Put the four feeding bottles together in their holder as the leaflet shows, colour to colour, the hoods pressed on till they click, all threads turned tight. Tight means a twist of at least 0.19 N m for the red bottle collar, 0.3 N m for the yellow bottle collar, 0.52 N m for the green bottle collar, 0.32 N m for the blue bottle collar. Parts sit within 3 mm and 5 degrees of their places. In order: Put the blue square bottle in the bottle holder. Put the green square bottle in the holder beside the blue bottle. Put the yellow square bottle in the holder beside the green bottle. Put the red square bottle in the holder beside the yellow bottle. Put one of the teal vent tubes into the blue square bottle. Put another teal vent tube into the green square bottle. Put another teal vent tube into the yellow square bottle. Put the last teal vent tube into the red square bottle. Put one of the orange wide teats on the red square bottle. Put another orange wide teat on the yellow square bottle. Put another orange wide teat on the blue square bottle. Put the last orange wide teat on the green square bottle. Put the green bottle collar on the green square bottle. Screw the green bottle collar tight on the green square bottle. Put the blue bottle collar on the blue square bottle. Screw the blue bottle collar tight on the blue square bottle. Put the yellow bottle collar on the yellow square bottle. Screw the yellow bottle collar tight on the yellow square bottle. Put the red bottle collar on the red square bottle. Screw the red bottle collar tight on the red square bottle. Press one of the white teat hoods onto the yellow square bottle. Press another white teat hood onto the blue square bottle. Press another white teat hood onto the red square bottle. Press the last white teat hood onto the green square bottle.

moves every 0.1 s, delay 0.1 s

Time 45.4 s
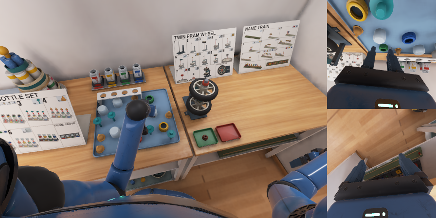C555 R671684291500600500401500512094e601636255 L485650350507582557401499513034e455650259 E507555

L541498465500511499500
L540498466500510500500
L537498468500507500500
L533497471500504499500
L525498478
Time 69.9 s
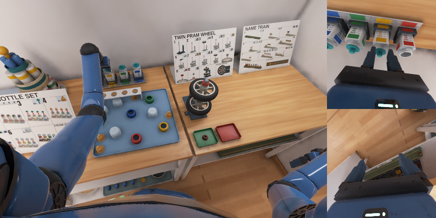C555 R671684291500600500401500512094e601636255 L415646421493587549401500486034e435616317 E507555

L500502451500498500500
L500503451499498500500
L500503452499498500500
L500503452
L499503451500498500500
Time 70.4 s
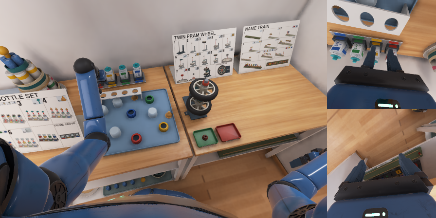C555 R671684291500600500401500512094e601636255 L415647398491586549402500482034e437634298 E507555

L499502451
L500502452499499499500
L500502452499499499500
L501501452
L501501453
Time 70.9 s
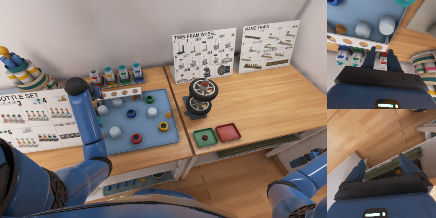C555 R671684291500600500401500512094e601636255 L415648368490586549402500480034e440645278 E507555

L500500458
L500500464499499500500
L501500474
L500500483
L500500492500500500500
